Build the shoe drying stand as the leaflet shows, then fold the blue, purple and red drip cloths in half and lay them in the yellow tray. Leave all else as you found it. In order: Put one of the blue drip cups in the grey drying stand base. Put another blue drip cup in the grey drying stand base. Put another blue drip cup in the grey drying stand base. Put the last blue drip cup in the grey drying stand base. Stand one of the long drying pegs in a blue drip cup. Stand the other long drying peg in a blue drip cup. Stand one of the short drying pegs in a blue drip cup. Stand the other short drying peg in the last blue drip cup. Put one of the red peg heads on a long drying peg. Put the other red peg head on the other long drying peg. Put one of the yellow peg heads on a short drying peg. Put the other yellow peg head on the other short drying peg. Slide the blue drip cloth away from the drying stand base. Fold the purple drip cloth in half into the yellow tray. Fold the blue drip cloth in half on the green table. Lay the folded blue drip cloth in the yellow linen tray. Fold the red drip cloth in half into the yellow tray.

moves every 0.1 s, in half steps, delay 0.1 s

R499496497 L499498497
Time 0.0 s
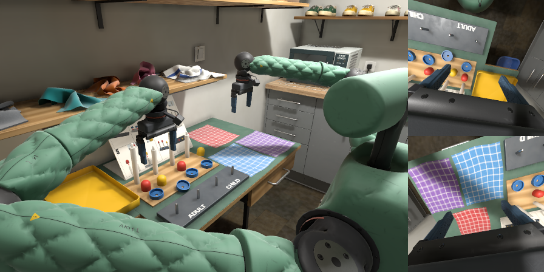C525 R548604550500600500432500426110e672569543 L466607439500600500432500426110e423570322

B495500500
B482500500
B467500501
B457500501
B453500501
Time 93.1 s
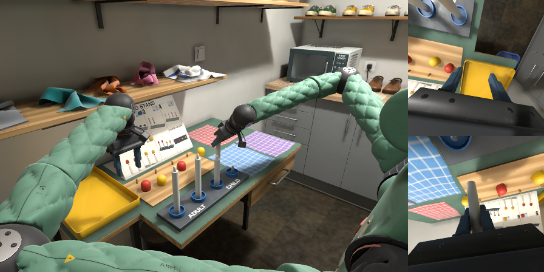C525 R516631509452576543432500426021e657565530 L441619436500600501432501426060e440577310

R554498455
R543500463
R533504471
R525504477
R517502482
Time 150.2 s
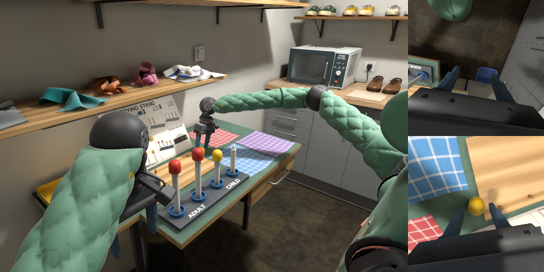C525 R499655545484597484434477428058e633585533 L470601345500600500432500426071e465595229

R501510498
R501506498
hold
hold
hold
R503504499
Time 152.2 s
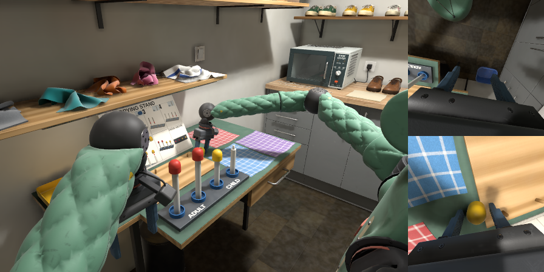C525 R498661544483597485434477428058e632588534 L470601345500600500432500426071e465595229

R503498499500500500460
R503496499500500500460
R502496501500500500490
R502496501500500500490
R503498499500500500490
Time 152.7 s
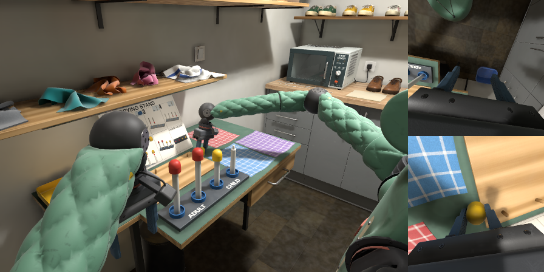C525 R498661544484597485434478428038e632588534 L470601345500600500432500426071e465595229

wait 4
R503494499
R504488500e488496497
R506480501
R510474499
R517472491503500499500
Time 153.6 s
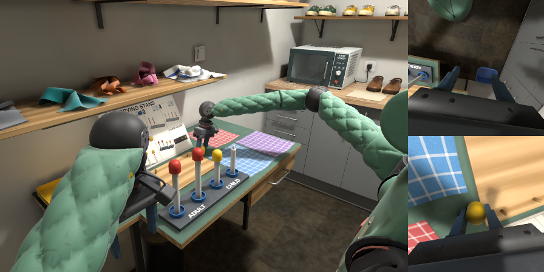C525 R499660544484597485434478428038e632587533 L470601345500600500432500426071e465595229

R522470483
R526474467503500495500
R529480454505498491500
R532484449508498491500e505478496
R531482451507500492500e503474495
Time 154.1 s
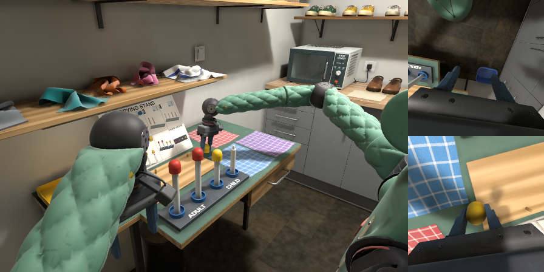C525 R504653537487598488434483427038e637582533 L470601345500600500432500426071e465595229

R531480451505500491500
R531478451505500491500
R530474453507500492500
R527468453506500494500
R526466455506500494500
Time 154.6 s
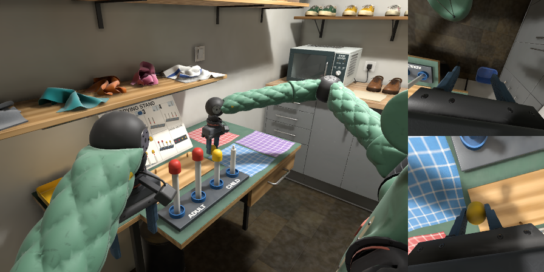C525 R512648524494600495433492426038e641575532 L470601345500600500432500426071e465595229

R526464455506500494500e493472491
R524462459506500494500
R521456464503500495500
R520450470
R517446475500500500500
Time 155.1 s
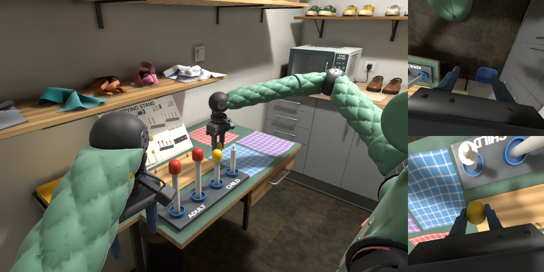C525 R519637511500600500433500426038e643567530 L470601345500600500432500426071e465595229

R516444477e502476492
R516442477e501474491
R520444474e504480493
R523452472e506484494
R531466467e514488496
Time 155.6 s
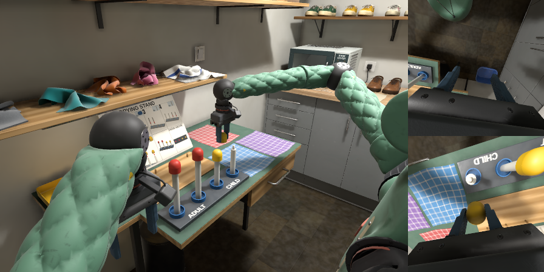C525 R523623504500600500433500426038e647560528 L470601345500600500432500426071e465595229

R538478462
R536494466
R530502473
R523504481
R521502484
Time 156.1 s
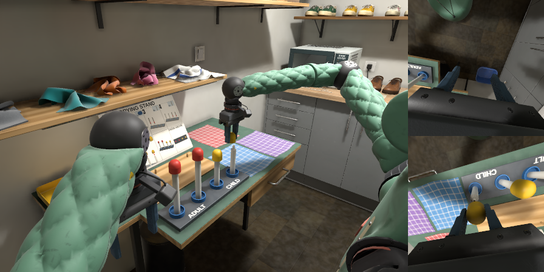C525 R531620496500600500433500426038e653559528 L470601345500600500432500426071e465594229

R516502489
R510500494
hold
hold
hold
R503498499
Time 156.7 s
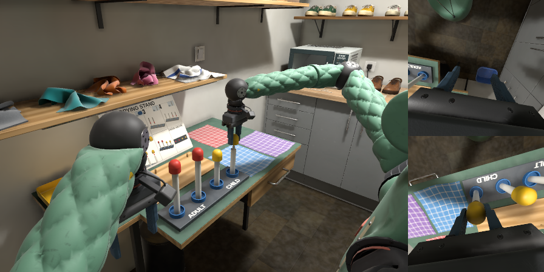C525 R534621494500600500433500426038e655560528 L470601345500600500432500426071e465595229

R503502499
R503506499e491498499
R503508499
R503510499
R504512500
R504512500
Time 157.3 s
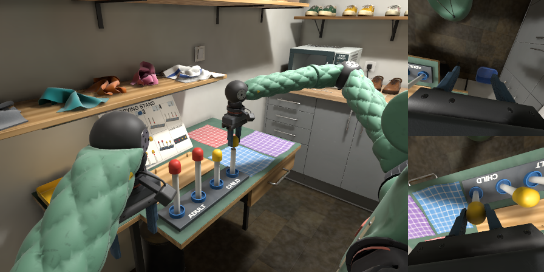C525 R534623493500600500433500426038e655560528 L470601345500600500432500426071e465595229

R503512499
R502512501
R502512501
R503510499
R503506499
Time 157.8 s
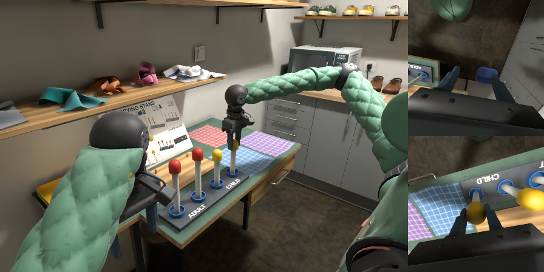C525 R534627494500600500433500426038e655561529 L470601345500600500432500426071e465595229

R504506500
R504510500
hold
R502512501
hold
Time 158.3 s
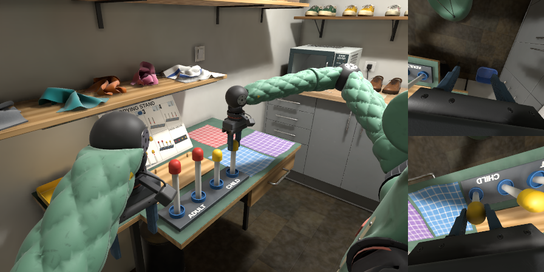C525 R534627493499600501433500426038e655562529 L470601345500600500432500426071e465594229

R504512500
hold
hold
R504506500
R503502499499500497520
R503500499
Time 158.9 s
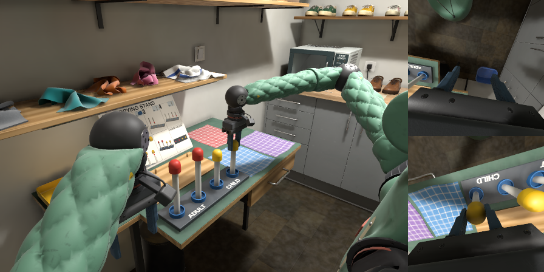C525 R534627494499600500433500426038e655562529 L470602345500600500432500426071e465594229

hold
hold
hold
hold
hold
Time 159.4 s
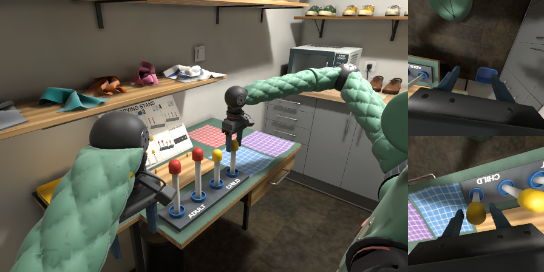C525 R534628494500600500433500426058e654562529 L470601345500600500432500426071e465595229

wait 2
R503494499
R503488499
R504482500
R504474500e493490496
R502466501e493488496
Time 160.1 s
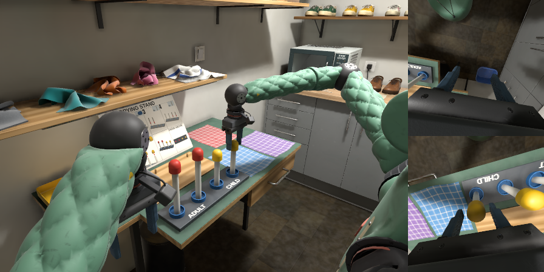C525 R534625494500600500433500426058e655561529 L470601345500600500432500426071e465595229

R503460499e496486495
R507458504499504502500e501486494
R515460511500510500500
R527474521500522500500
R537488528500530500500
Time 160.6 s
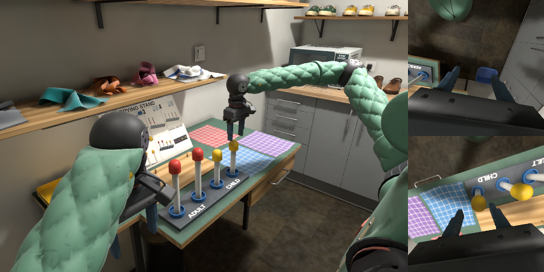C525 R536615495500600500429500430058e657557527 L470601345500600500432500426071e465595229

R541494533500534500500
R542496532500534500500
R538502530500536500500e532508500
R536510526500534500497e531506499
R535518523500534500500e528510500
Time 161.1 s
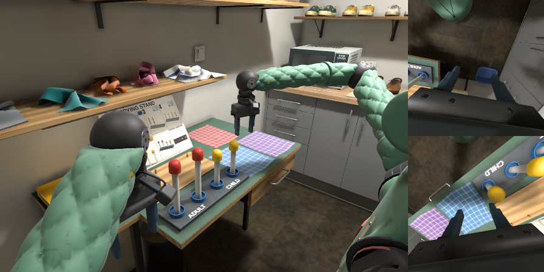C525 R545615503500600500411500454058e669559527 L470601345500600500432500426071e465595229

R532522521500534500495
R531522523500534500500
R532524524500536500500
R532522521502534501500
R531522518500534500497e522510499
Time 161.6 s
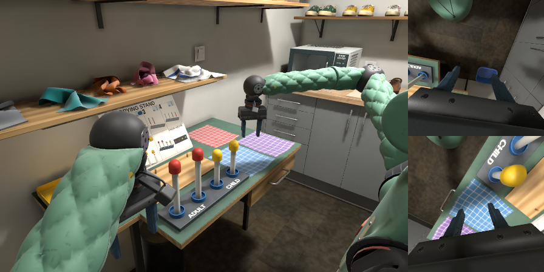C525 R554622510500600500401500489053e678563527 L470601345500600500432500426071e465595229

R532522521500534500500
R531522523500534500500
R533524522500536500500
R532524521500536500497
R528528519500534500500
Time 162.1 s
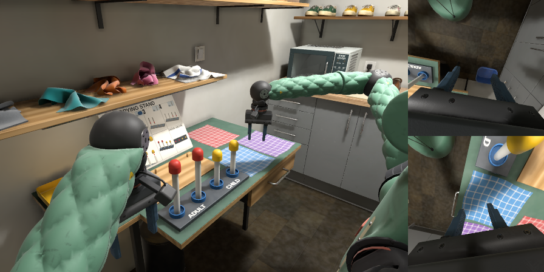C525 R561628515500600500402500519050e687568526 L470601345500600500432500426071e465595229

R526538515500534500500e513514501
R521554508501534498500e505514503
R515566502503532499500e499520506
R512574500500532500500e498524508
R512574500499532502500e496522507
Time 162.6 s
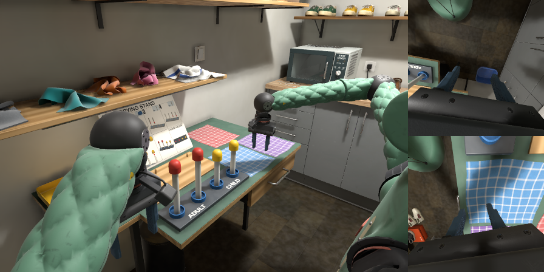C525 R567643518500600500414500552047e692573526 L470601345500600500432500426071e465595229

R512568500500528500500e497532510
R509556501500520500500e496542511
R506544501502512501500e492534509
R503530499
R501520498
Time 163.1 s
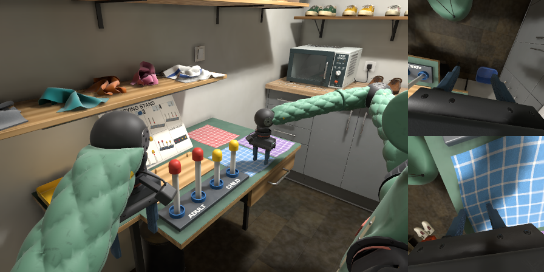C525 R569660519500600500426500568047e693582528 L470601345500600500432500426071e465595229

R501514498
R503510499
R503508499
R503504499
R501502498
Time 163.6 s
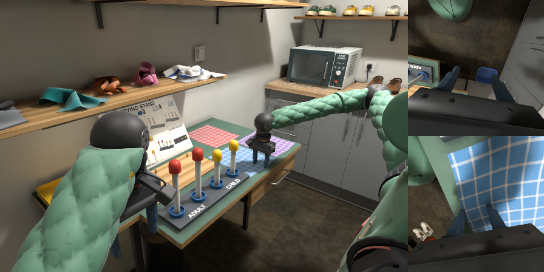C525 R569663518500600501426500567047e692584529 L470601345500600500432500426071e465595229

hold
R502504501500500500497
hold
hold
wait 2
R500502500500500500494
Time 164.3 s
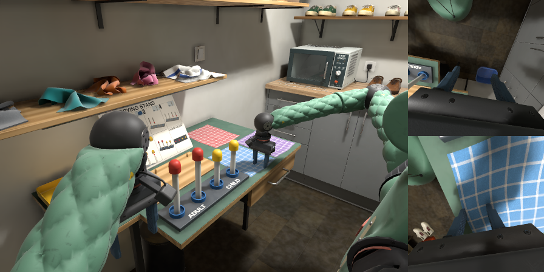C525 R569664518500600500426500567045e692584529 L470601345500600500432500426071e465594229

R499502502500500500490
R498502503
R498502503499500502492
R498502503
R498502503502500501496
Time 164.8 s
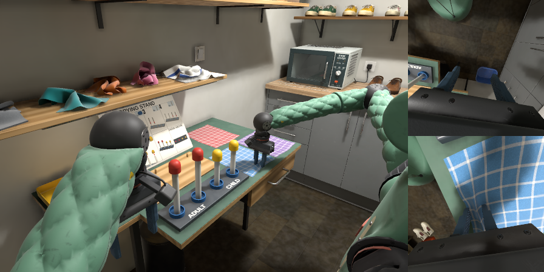C525 R568664519500600500426500567027e691584529 L470601345500600500432500426071e465594229

R498502503
R498502503500500500493
R498502503
R498502503500500500495
R498502503
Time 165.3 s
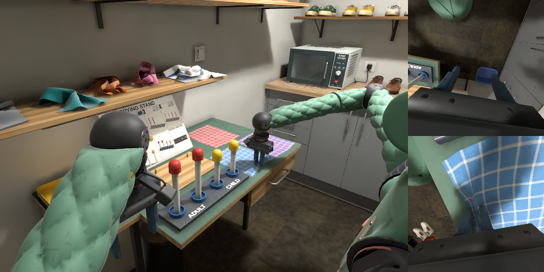C525 R567664520501600500426501567012e690583529 L470601345500600500432500426071e465594229

R498502503502500501494
R497502505502500501494
R497502505
hold
hold
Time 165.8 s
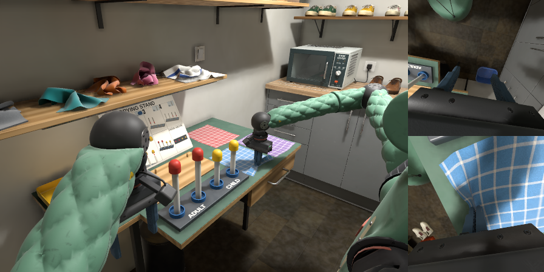C525 R566664521501600500426500567003e689583530 L470601345500600500432500426071e465594229

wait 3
R499498502
R498490503
R498480503
R498470503499500502495
R495466504e487482499
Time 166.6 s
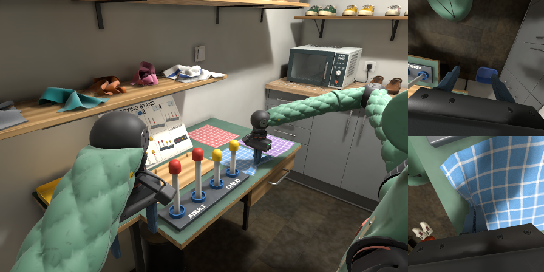C525 R565661522500600500426500567003e689583530 L470601345500600500432500426071e465595229

R494466506e484482500
R490464508
R489462510
R488460512
R491460511
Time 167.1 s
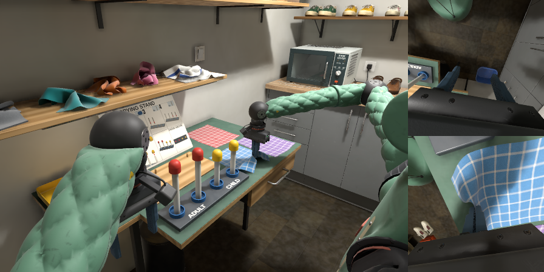C525 R563652524500600500426500567002e688579529 L470601345500600500432500426071e465595229

R489460510
R488458512
R488460512e477478500
R489464510
R493470508
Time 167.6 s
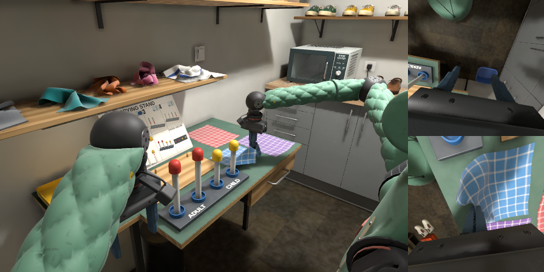C525 R559641527500600500426500567002e685575529 L470601345500600500432500426071e465595229

R497480505
hold
hold
hold
hold
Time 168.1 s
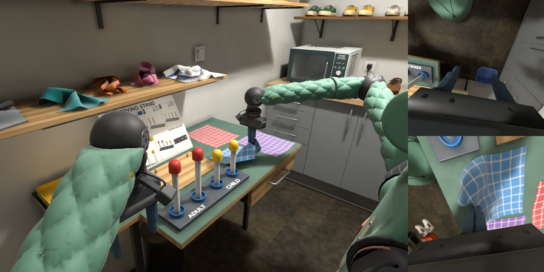C525 R558638528500600500426500567002e684573529 L470601345500600500432500426071e465595229

hold
hold
hold
hold
hold
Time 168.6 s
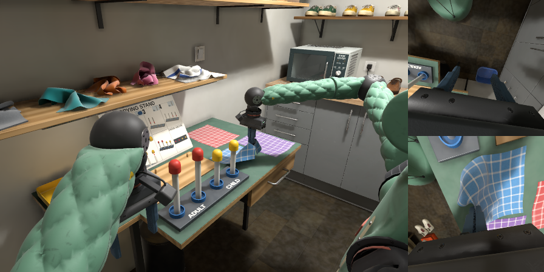C525 R558638528500600500426500567002e684573529 L470601345500600500432500426071e465595229

hold
hold
hold
hold
hold
hold
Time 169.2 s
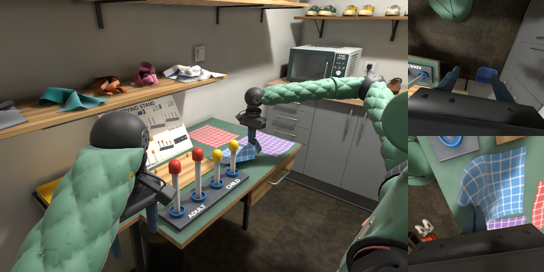C525 R558638528500600500426500567002e684573529 L470601345500600500432500426071e465595229

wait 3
R498496503
R492496509
R484496516
R476496521
R471494525
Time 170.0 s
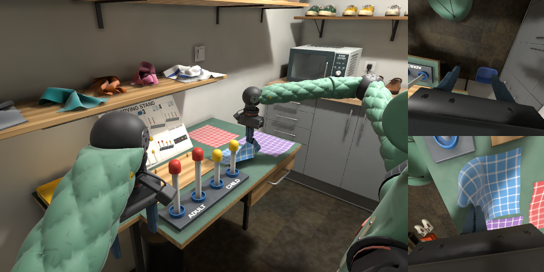C525 R555638531500600500426500567002e682573529 L470601345500600500432500426071e465595229

R472496528
R473502526502500501500e460492504
R475510523
R477516524
R478522522
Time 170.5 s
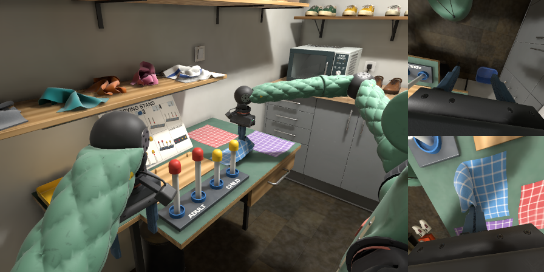C525 R547639538500600500426500567002e674571530 L470601345500600500432500426071e465595229

R479524520
R478526522
R482524519
R483524518
R485524514e467504504
